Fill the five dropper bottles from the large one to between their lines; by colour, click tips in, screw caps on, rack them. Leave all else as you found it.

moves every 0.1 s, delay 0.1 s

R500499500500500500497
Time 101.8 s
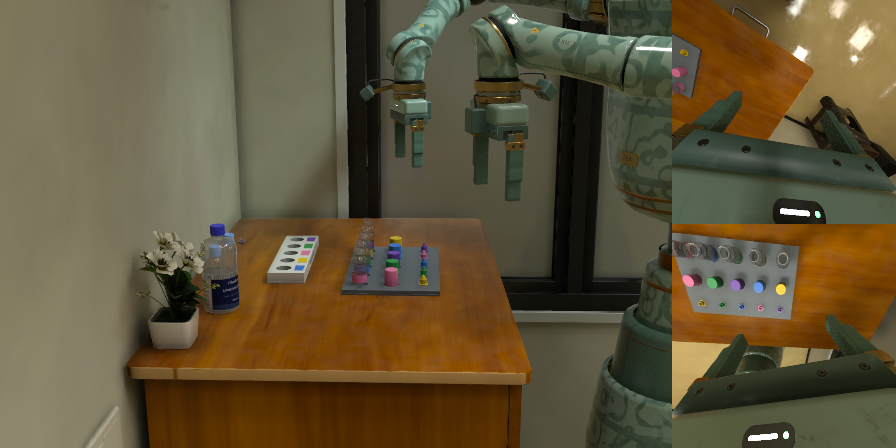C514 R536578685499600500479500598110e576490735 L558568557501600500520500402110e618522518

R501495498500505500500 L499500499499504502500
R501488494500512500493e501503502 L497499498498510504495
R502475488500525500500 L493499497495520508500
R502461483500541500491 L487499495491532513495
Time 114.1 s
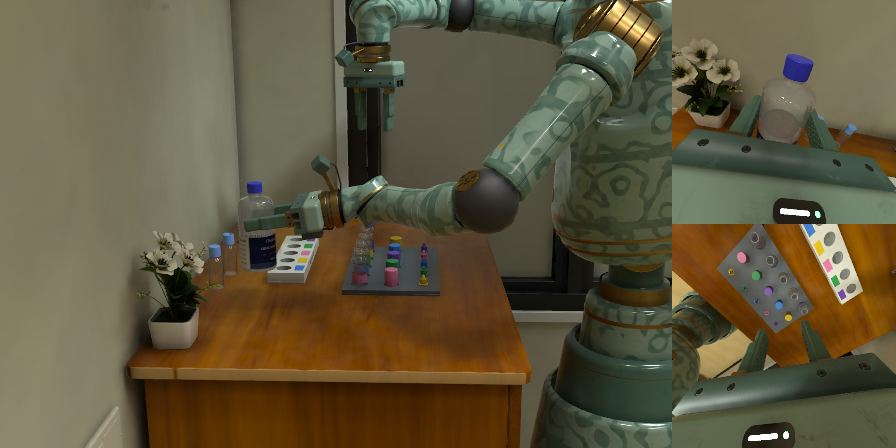C514 R518559667500600500413500549046e565504721 L463589609402515509509500600059e552568542

L532482518500508501500
L530488526500511501500
L529493533500514501500
L528497538500517501500
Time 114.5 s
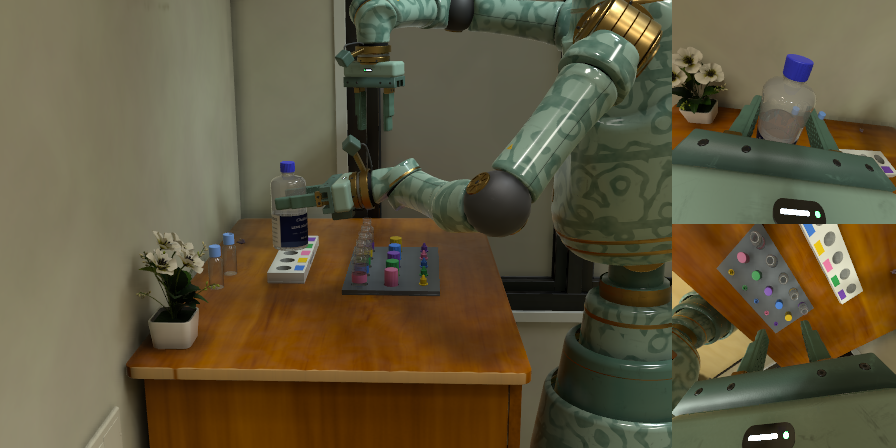C514 R518559667500600500413500549046e565504721 L477582617404515523523500597059e555567537

L528498540500518501500
L529499540500518500500
L530499541500518500500e493496505
L529499540500518500500e491495507
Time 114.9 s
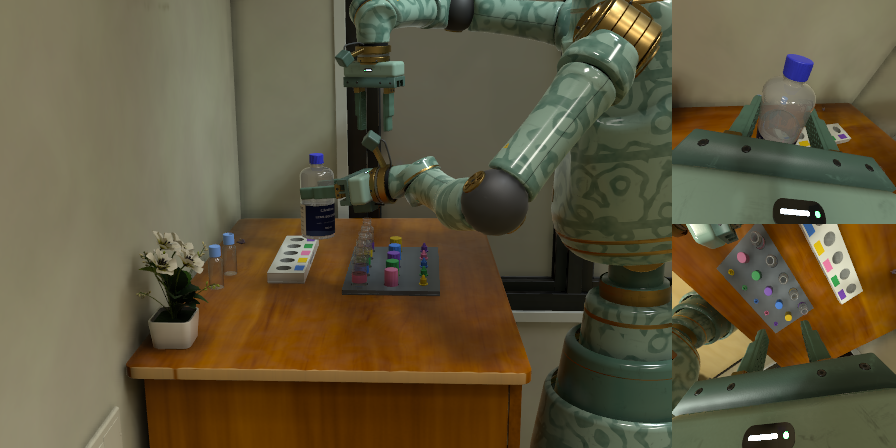C514 R518559667500600500413500549046e565504721 L491582636414514549550500587059e553567538

L529499540500518500500e492497509
L530499540500518500500e492498511
L530499540500518500500e491497513
L530499539500517500500e490497514
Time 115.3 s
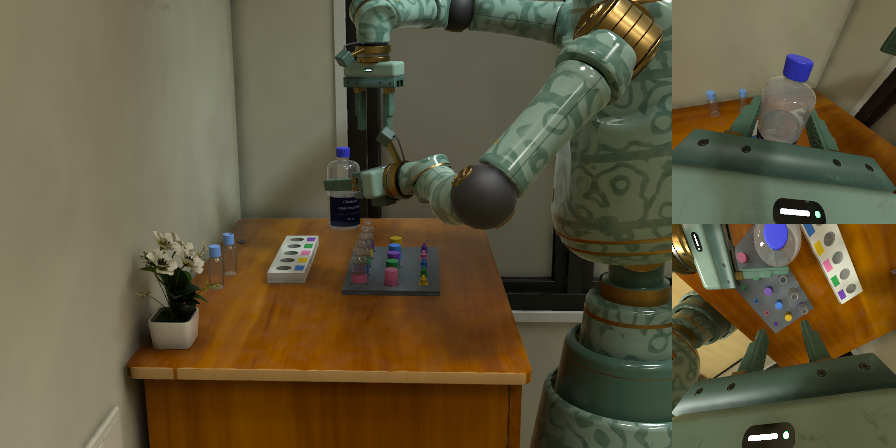C514 R518559667500600500413500549046e565504721 L504582653430515570571500571059e550566543

L529499537500516500500e490497515
L525499531500514500500e491497514
L519499524500512500500e493496511
L513499517501508500500e495497508
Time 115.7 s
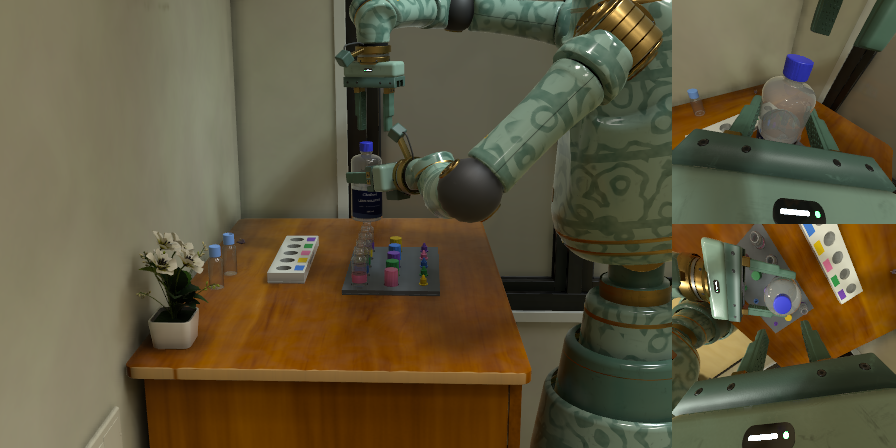C514 R518559667500600500413500549046e565504721 L513582665444515582583500556059e547565548

L509499511501505500500e496498506
L505499505500503500500e498500503
Le499500501
hold
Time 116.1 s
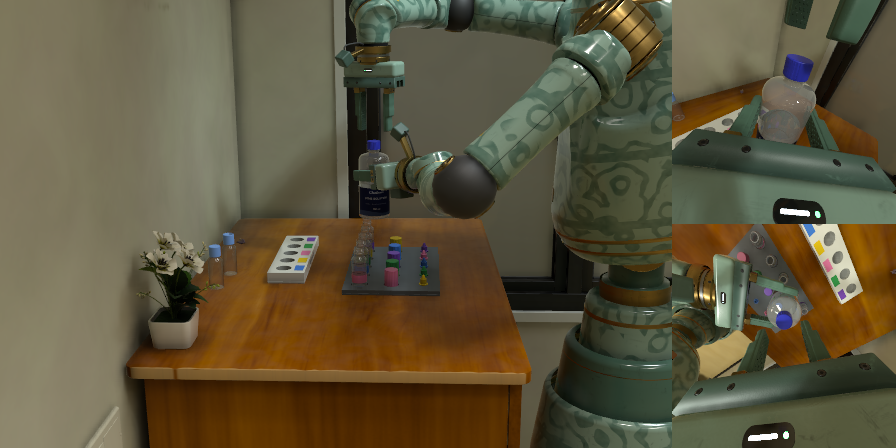C514 R518559667500600500413500549046e565504721 L517582669450514586587500550059e545564550

hold
hold
R500504499
R499509498
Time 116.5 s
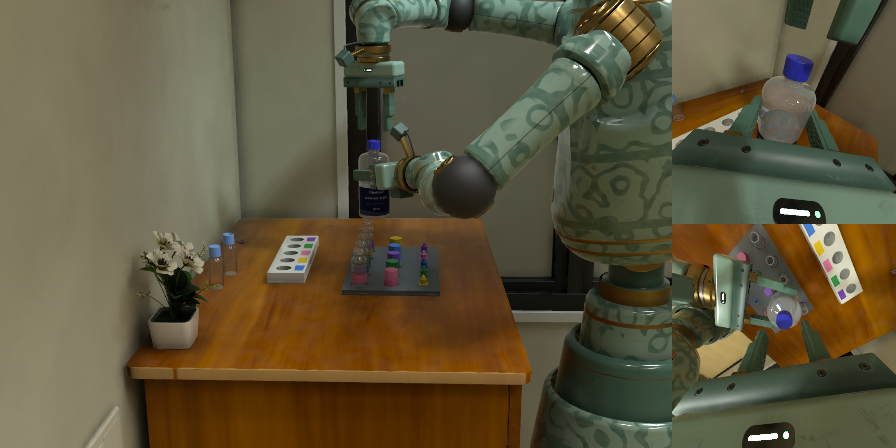C514 R518559667500600500413500549046e565504721 L517582669450514586586500550059e545564550

R499515498
R499518498
R499516499
R499511499
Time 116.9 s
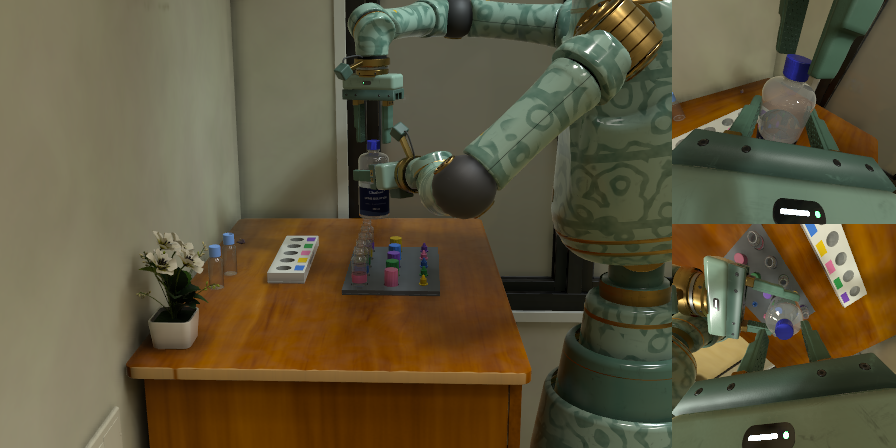C514 R517566666500600500413500549046e564508721 L517582669450514586586500550059e545564550

R500506499
hold
hold
R501499500500500500472
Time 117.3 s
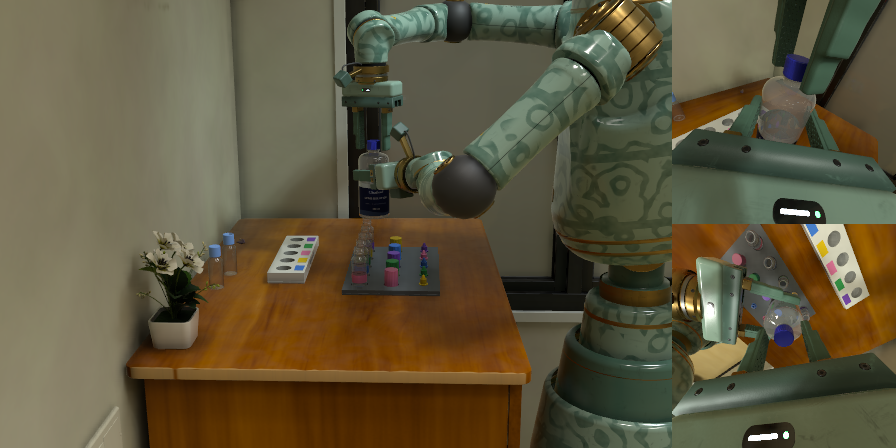C514 R517568666500600500413500549046e564509720 L517582669450514586586500550059e545564550

hold
hold
hold
hold
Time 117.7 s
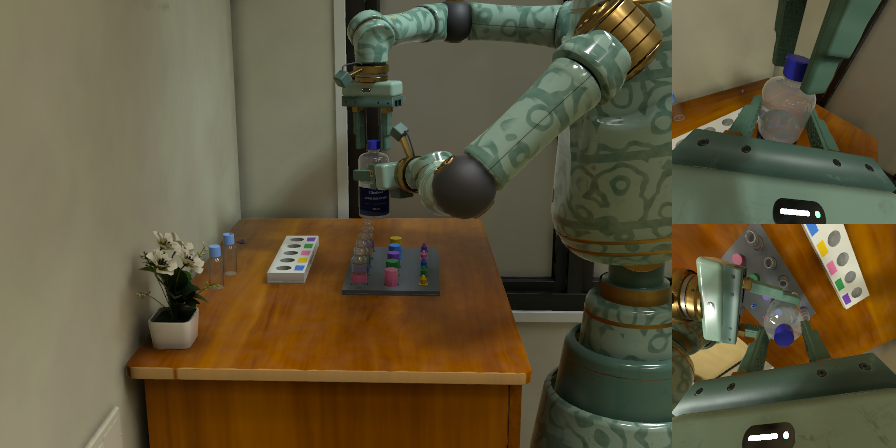C514 R517568666500600500413500549046e564509720 L517582669450514586586500550059e545564550

hold
hold
hold
hold
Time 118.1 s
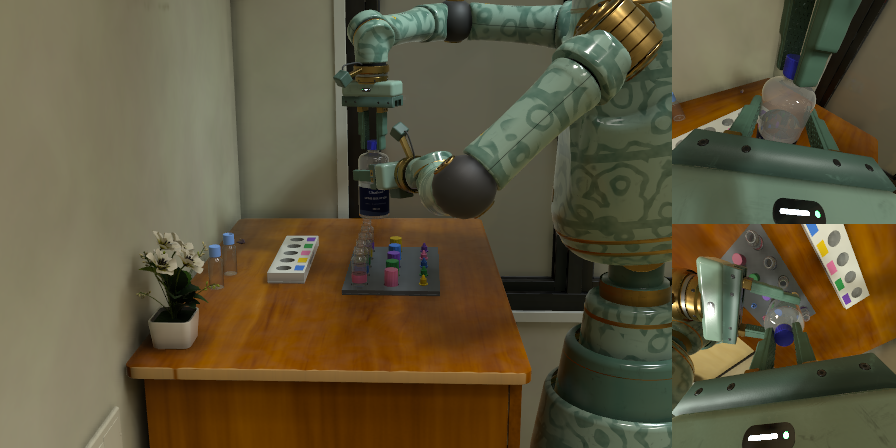C514 R517568666500600500413500549024e564509720 L517582669450514586586500550059e545564550

R501499500500500500490
hold
hold
hold
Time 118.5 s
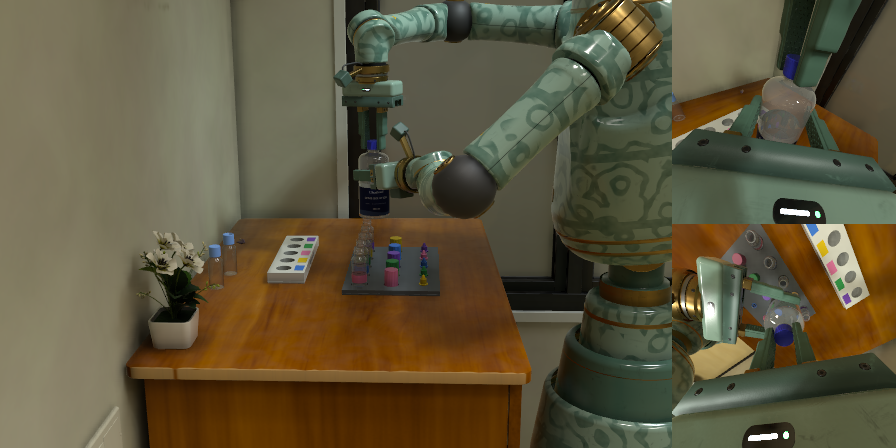C514 R517568666500600500413500549024e564509721 L517582669450514586586500550059e545564550

hold
hold
hold
R501499499500477500500
R501499499499455500500
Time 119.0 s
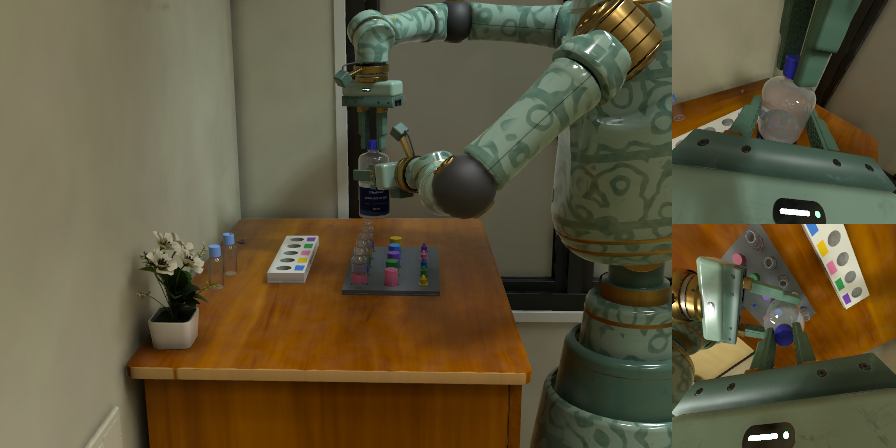C514 R517568666500600500411500546024e564509721 L517582669450514585586500550059e545564550

R501499500499445500500
R501498500500444500500
R500499500500445500500
R501499500499446500500
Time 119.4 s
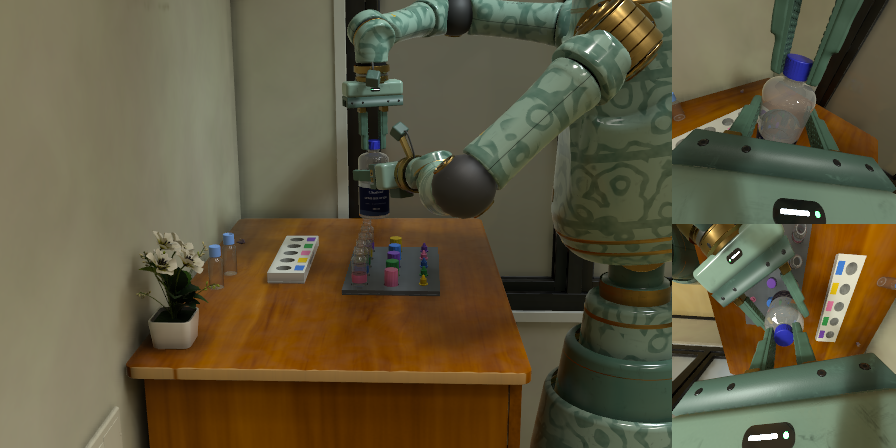C514 R517568666500600500409501459024e564505720 L516582669450515586586499550059e545564550

R501499500499446500500
R501499500499445500500
R500499499499446500500
R500499499500446500500
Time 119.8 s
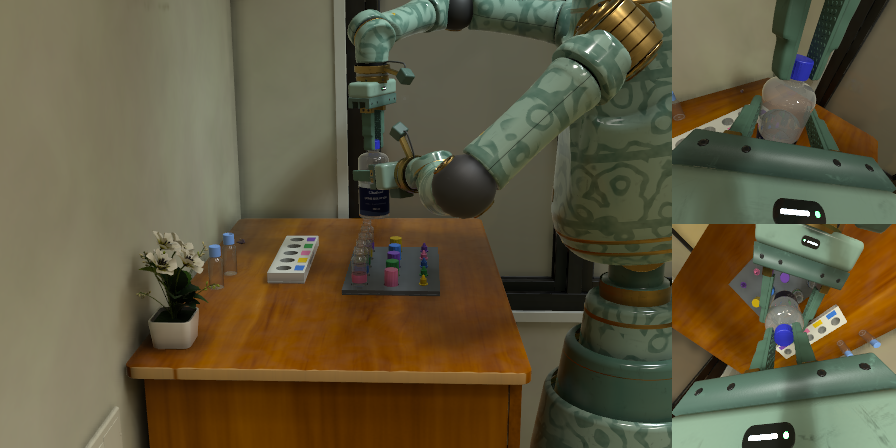C514 R517568666500600500466500406024e564502719 L516582669450515585586499550059e545564550

R500499500500445500500
R500499500499446499500 L501499501500500502500
R500499500499446499500
R501499499499446500500
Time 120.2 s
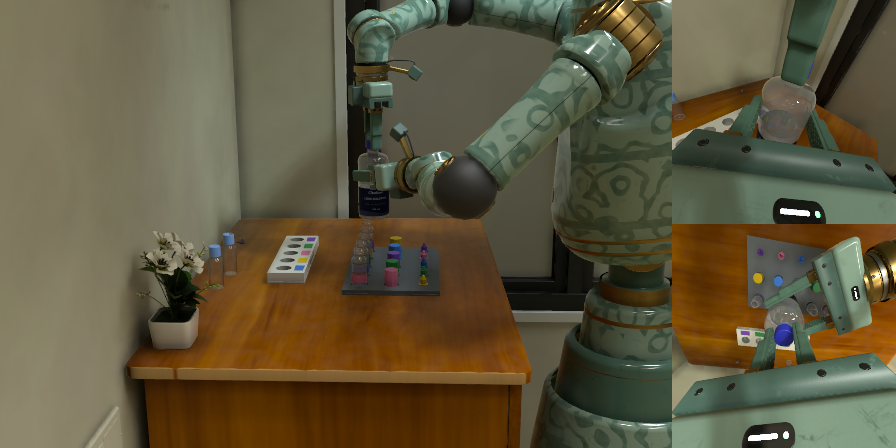C514 R517568666500600500536500407024e564500719 L516582669450514585586499551059e546564550

R501499499499446500500
R501499499500445499500
R501499499500446499500
R501500499499446499500
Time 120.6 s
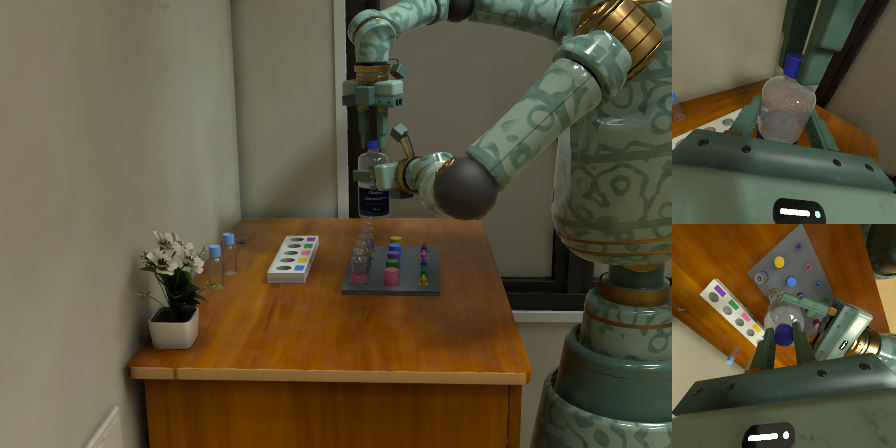C514 R517567666500600501593500462024e565498718 L516582669450514585586499551059e546565550

R501500499499446499500
R501499499500446499500
R501499499500446500500
R501500499500445500500
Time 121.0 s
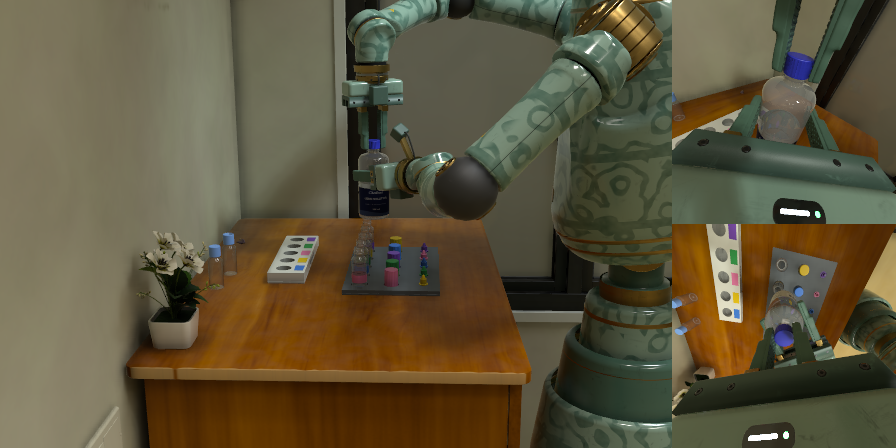C514 R517567666499600500587500550024e565496718 L516582669450513585586499551059e546565550

R501500499500445499500 L501499501
R501500499500449499500
R501500499500469500500
R501500499500489500510
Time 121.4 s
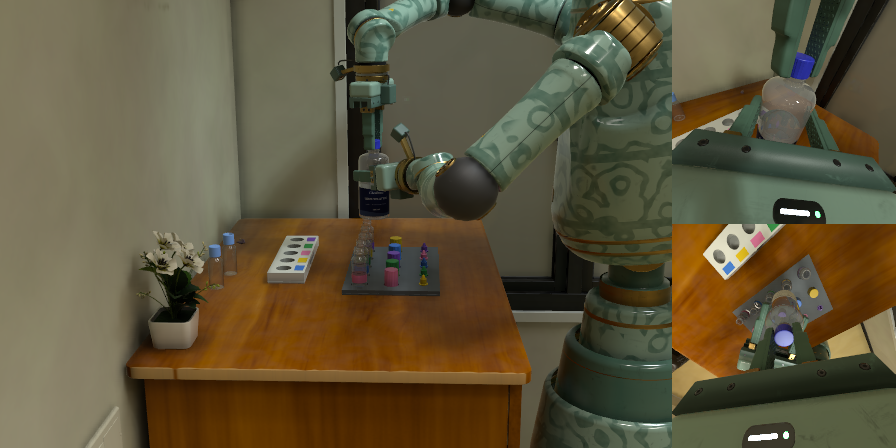C514 R517567666500600500537500593024e565495717 L517582669450513585586500551059e546565550

R501500500500498499509
hold
hold
hold
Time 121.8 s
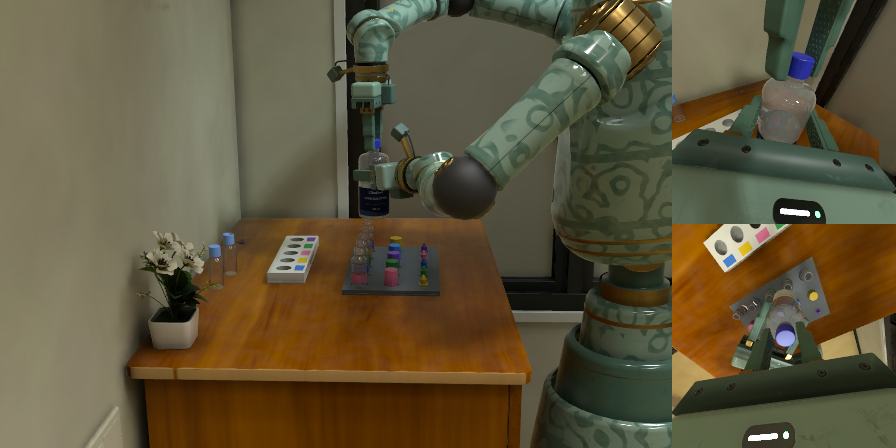C514 R517568666501600500535500594033e565495717 L517582669450514585586500550059e546564550

hold
hold
R501499499500523501500
R501499499501545501500
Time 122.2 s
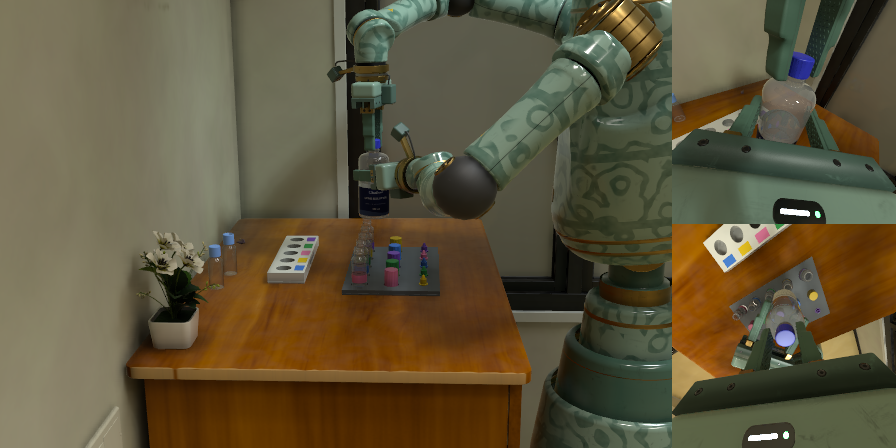C514 R517568666500600500547500588033e565495717 L517582669450514585586500550059e546564550

R501500500501553500500
R500500500500554500500
R500499500500554500500
R501499500500554500500
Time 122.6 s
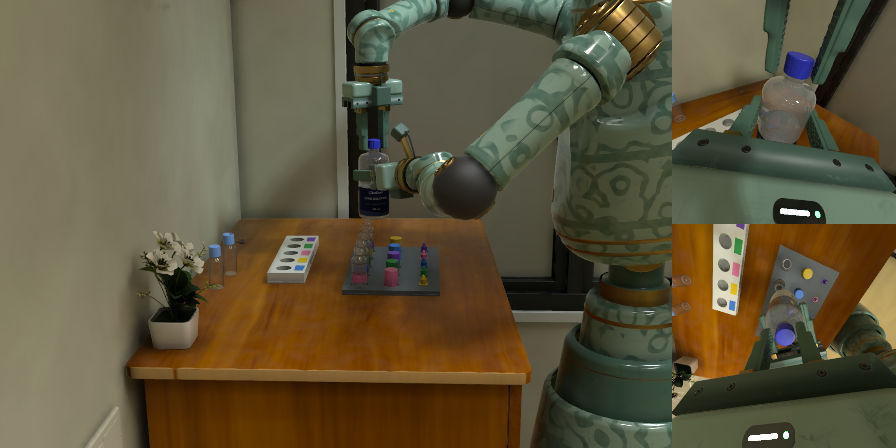C514 R517568666500600500596500528033e565497717 L517582669450514585586500551059e546564550

R501499500501555500500
R501500500501554500500
R500500500501554500500
R501499500500554500500
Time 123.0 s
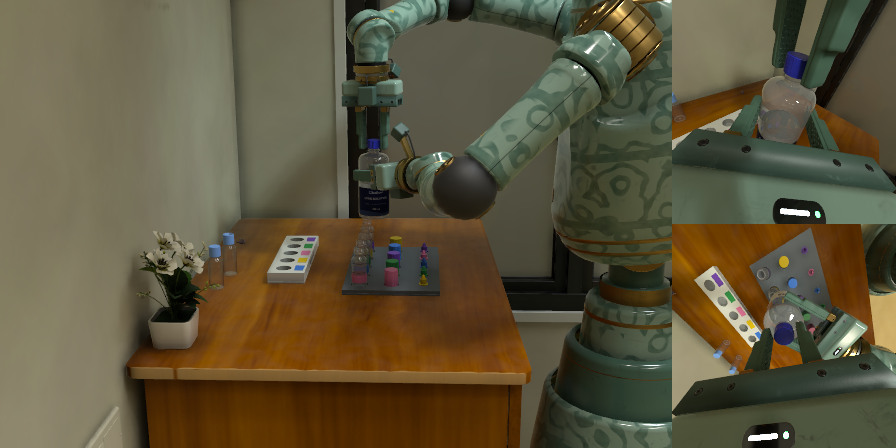C514 R517568666501600500591500458033e564498718 L517582669450514585586500551059e546564550

R501499499501554501500
R501500500501554500500
R501500499500554500500
R500499500501554500500
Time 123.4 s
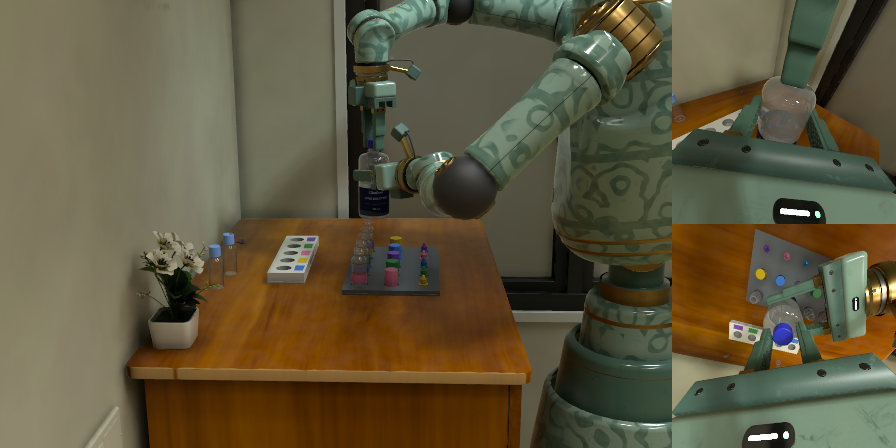C514 R517568666500600500522500402033e564500719 L517582669450514585586500551059e546564550

R501499500501554500500
R501499500501554500500
R501500500501554500500
R500500500501554500500
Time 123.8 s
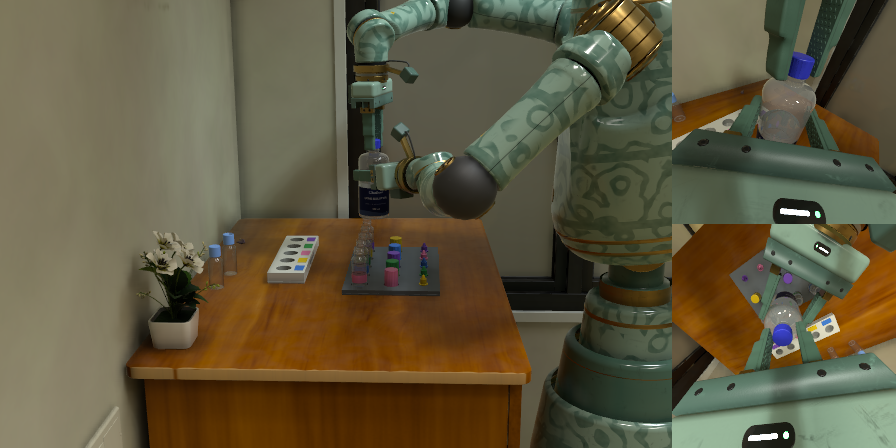C514 R517567666501600500453501411033e564502719 L517582669450514585586500551059e546564550

R500499500500554501500
R501499500500554501500
R501500500501554500500
R501500499501554499500
